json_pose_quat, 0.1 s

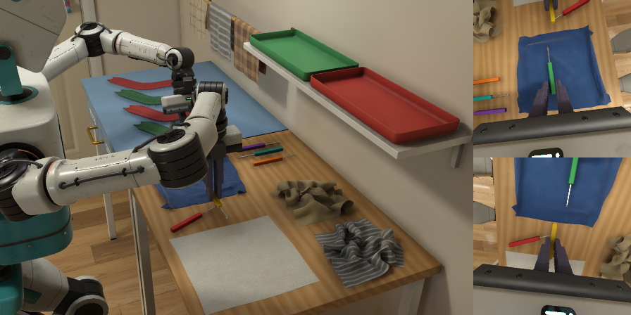R 467 -128 834, 0 1 -100, 100 -1 0, 10. L 493 81 832, 0 -38 -93, -100 0 0, 17. Base. Camera 96 -1138 1554, 34 80 -50, 92 -39 0
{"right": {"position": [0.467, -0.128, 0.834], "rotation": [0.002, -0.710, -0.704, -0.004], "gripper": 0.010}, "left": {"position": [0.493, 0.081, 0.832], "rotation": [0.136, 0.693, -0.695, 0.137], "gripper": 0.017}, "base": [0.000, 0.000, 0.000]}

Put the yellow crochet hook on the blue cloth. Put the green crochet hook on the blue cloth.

{"right": {"position": [0.467, -0.124, 0.834], "gripper": 0.007}, "left": {"position": [0.496, 0.087, 0.834], "rotation": [0.133, 0.708, -0.679, 0.140], "gripper": 0.023}}
